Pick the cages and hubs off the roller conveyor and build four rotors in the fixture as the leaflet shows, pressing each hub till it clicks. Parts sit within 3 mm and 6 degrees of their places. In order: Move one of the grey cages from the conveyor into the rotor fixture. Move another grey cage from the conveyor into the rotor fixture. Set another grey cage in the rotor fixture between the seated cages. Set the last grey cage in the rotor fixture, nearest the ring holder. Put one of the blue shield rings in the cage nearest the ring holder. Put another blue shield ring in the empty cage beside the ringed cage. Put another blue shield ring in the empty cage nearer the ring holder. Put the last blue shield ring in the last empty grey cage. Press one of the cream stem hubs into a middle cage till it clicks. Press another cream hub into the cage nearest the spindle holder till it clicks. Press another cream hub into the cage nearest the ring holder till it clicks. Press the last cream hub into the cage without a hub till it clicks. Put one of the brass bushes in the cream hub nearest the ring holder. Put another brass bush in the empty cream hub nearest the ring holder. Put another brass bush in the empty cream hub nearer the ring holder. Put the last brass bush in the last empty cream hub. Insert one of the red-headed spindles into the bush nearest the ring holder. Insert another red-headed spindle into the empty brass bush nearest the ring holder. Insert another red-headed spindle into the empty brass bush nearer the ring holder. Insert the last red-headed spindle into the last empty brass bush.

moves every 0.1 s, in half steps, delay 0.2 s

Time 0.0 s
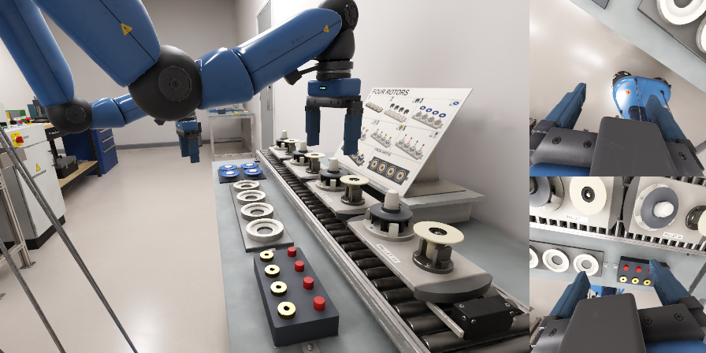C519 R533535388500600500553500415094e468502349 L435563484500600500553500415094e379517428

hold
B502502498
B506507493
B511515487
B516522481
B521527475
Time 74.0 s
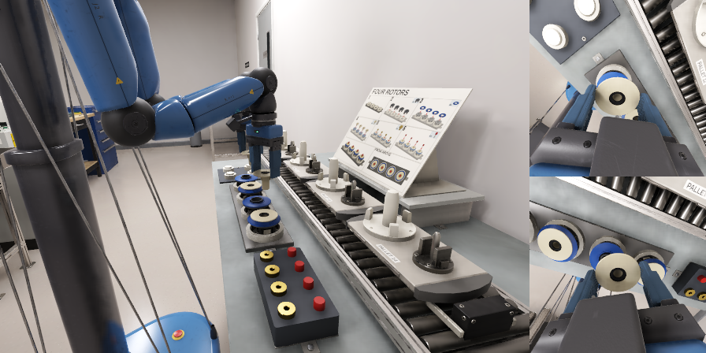C519 R498562431500600500567499426066e436518385 L486562492500600500584500445066e410519483

R490520505 L493520490
L498510496
R498502500
hold
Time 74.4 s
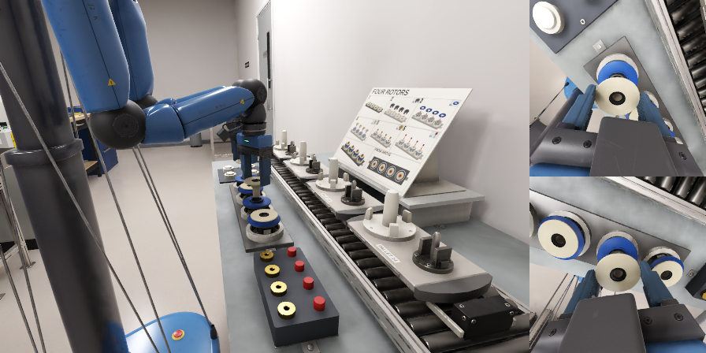C519 R493567433500600500567500426066e432518383 L482567487500600499584500446066e403519482

hold
R500506498 L498506502
R500516498 L498516502
R500524500 L500524500
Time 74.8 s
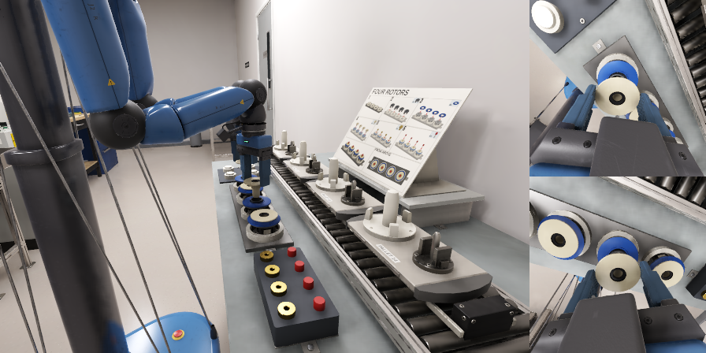C519 R493567433500600500567500426066e432519382 L482567487500600499584500446066e403519482

R500528500 L500528500
R500530500 L500530500
R500530500 L500530500
R500528500 L498528500
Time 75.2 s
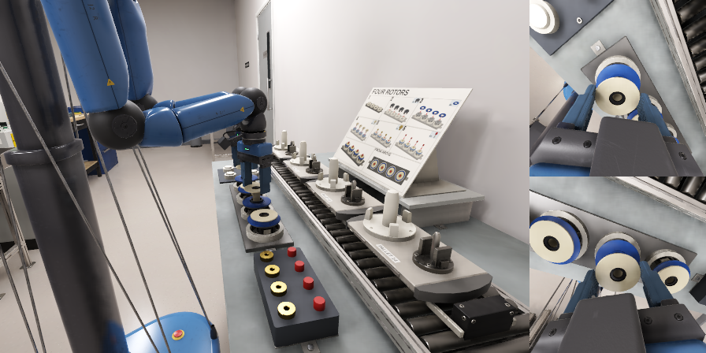C519 R493572433500600500567500426066e432519382 L482572487500600499584500446066e402519482

R500524500 L498524500
R500516500 L500518500
R500510500 L500512500
R500512500 L500512500
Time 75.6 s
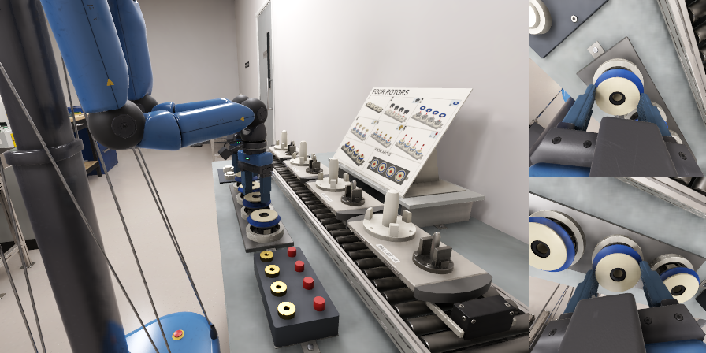C519 R493579433500600500567500426066e432519382 L482579487500600499584500446066e402519482

R498514498 L500514500
R498520498 L500520500
R498524498 L500524500
R498526500 L500524500
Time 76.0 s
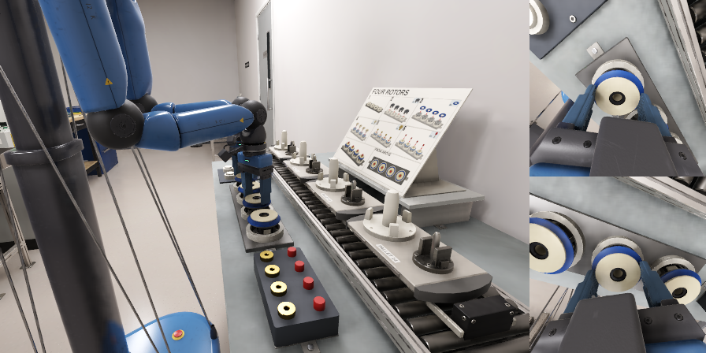C519 R493580433501600500567500426066e432518382 L482580487501600500584499446066e402519482

R500526500 L500524500
L500524500
L500522500
R498512500 L500512500
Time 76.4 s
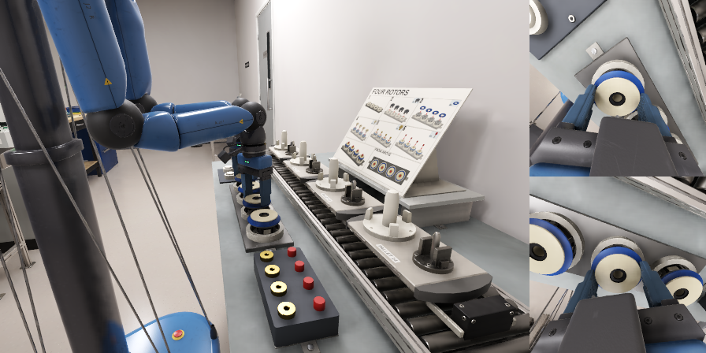C519 R493581433501600500567499425066e432518382 L482581487501600500584499446066e402519482

R498504498 L500502500
R498496498 L500496500
R500490500 L500490500
R500488500 L498486498
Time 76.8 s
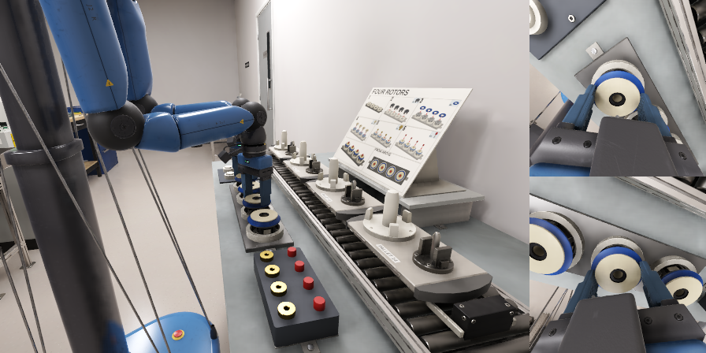C519 R493581433501600500567500426066e432519382 L482581487500600500584499446066e402519482

R498490498 L498490498
L498496500
hold
hold
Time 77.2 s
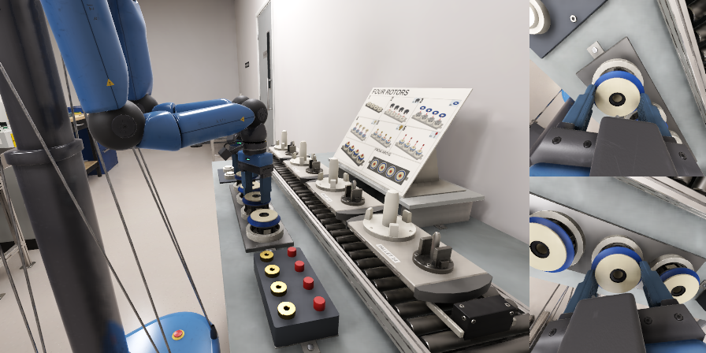C519 R493579433500600500567500426066e432519382 L482579487500600499584500446066e402519482

R500500502
hold
hold
R498502500 L498504498
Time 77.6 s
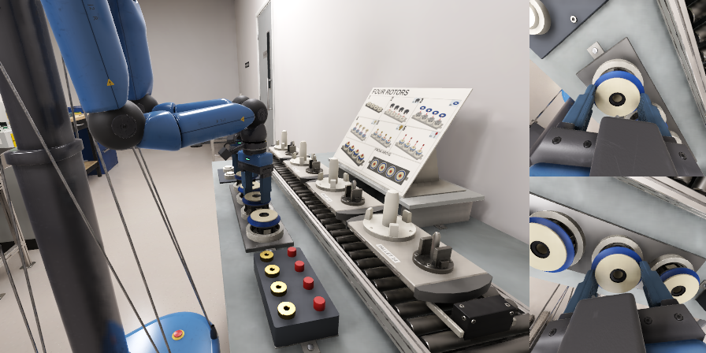C519 R493579433500600500567500426066e432519382 L482579487500600499584500446066e402519482

R500506500 L498508498
R500508500 L500508500
R500506498500500500510 L500506500500500500510
R498502498500500500509 L500502500500500500509
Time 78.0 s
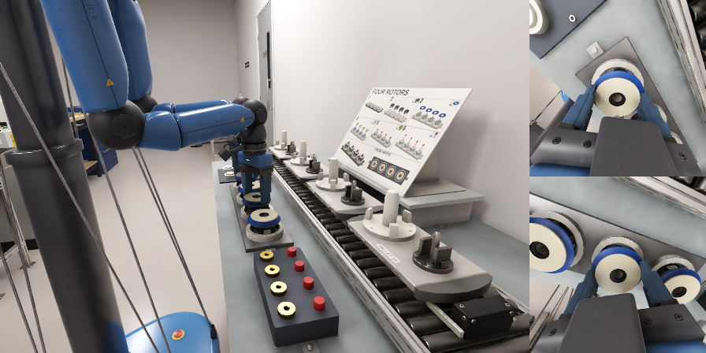C519 R493580433500600500567500426066e432519382 L482580487500600499584499446066e402519482

R498500500 L498500500
hold
hold
hold
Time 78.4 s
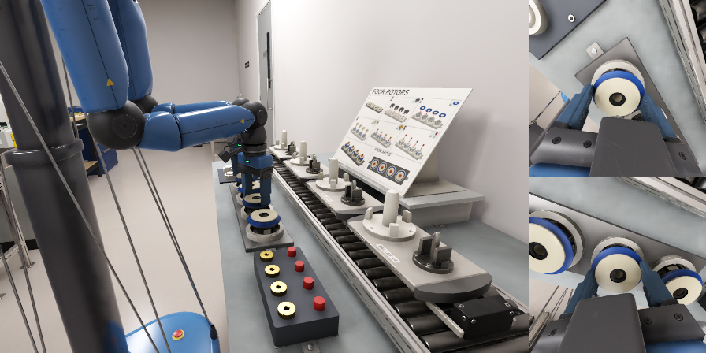C519 R493581433500600500567500426073e432519382 L482581487500600499584499446076e402519482

hold
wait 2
R500488500 L500492500
R500474496500500500465 L500480500500500500519
R501462482 L500464500
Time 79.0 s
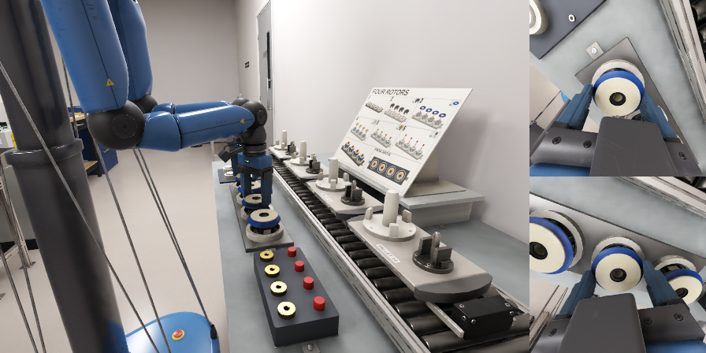C519 R493581433500600500567500426075e432519382 L482581487500600499584499446075e402519482

R504456464500498500500 L500452500
R506466436500494500500 L498450504
R509484411498490500500 L497452514
R511496401498488500500 L492462536
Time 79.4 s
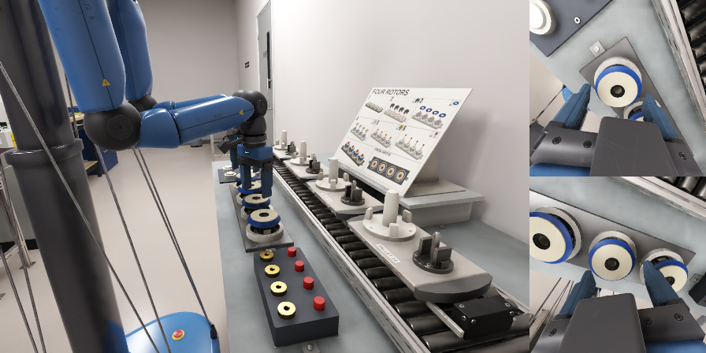C519 R494573429500600500568500426075e430519380 L482573487500600499584499446088e402519482

R510500397498488500500 L487474559
R510502397498486500500 L484486575
R510502397498486500500 L485492583
R508502397498486500500 L485496585502500500500
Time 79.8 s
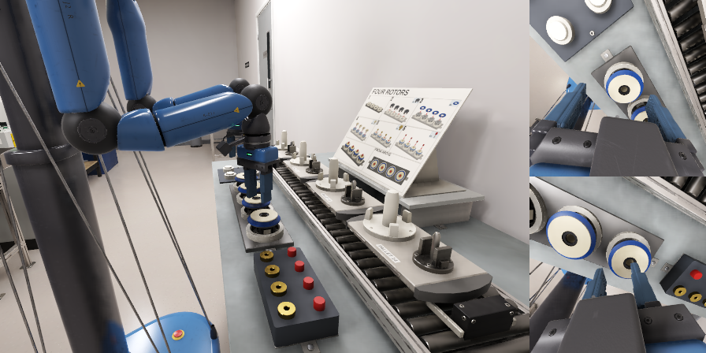C519 R496571408500600500574500432040e423519376 L480565495501600499584499446094e402519482

R510502399498486498500 L485500583
R511506403498488498500 L486502573
R509510411498490500500 L487500563
R508518431498494500500 L489500553
